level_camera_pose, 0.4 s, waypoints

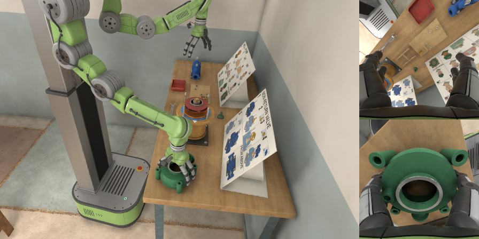R 24 807 656, 0 100 0, -81 0 58, 126, tips 19 -71 146, 18 71 146, -18 72 145, -18 -72 145. L 128 532 1290, 0 100 -1, 74 0 67, 126, tips 18 82 141, 18 -82 142, -18 -82 142, -18 82 142. Base. Camera 836, 3 62 78, 100 -5 0
R506702414500600500419500558126t500500500i500500500m500500500r500500500 L532633573500600499574500567126t500500500i500500500m500500500r500500500 B500500500

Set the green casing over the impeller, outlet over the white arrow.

R506695414500600500419500558112t499529504i500452504m500450504r500549504 L532633573500600500574500567126t500499500i500500501
